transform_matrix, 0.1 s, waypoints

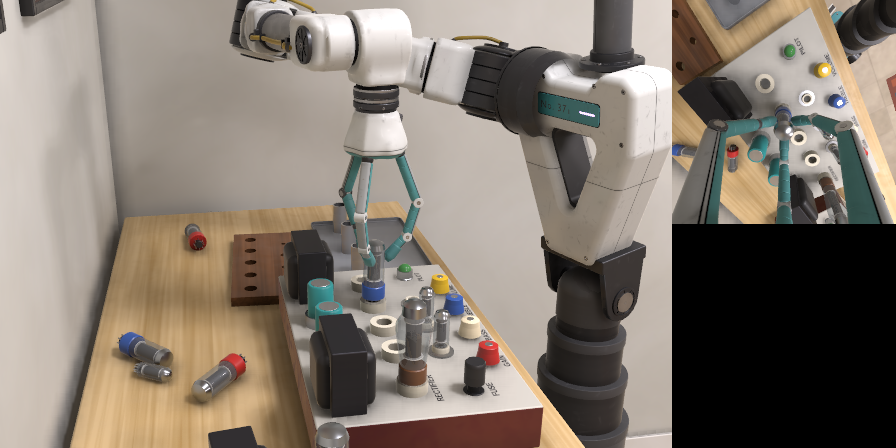R 368 -65 150, 0 1 -100, -16 99 1, 24, tips 0 -18 198, 16 9 199, -16 9 199. Base. Camera 920 809 570, -46 -82 -34, -87 49 -1
matrix: -0.986 -0.165 0.005 0.368 -0.164 0.986 0.008 -0.065 -0.006 0.007 -1.000 0.150; gripper: 0.024; thumb: 0.000 -0.018 0.198; index: 0.016 0.009 0.199; middle: -0.016 0.009 0.199
base: 0.000 0.000 0.000

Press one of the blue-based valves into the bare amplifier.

matrix: -0.987 -0.161 0.000 0.368 -0.161 0.987 0.001 -0.066 0.000 0.001 -1.000 0.134; gripper: 0.009; thumb: 0.000 0.002 0.191; index: -0.009 -0.006 0.188; middle: 0.009 -0.006 0.188
base: 0.000 -0.001 0.000
